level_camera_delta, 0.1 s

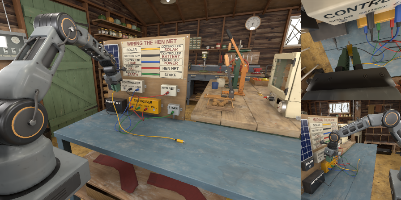R -216 183 897, 16 94 28, 88 -1 -48, 12. Base. Camera 375, 0 28 96, 100 1 0

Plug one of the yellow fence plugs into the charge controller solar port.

R501504518500495500488 B500500500
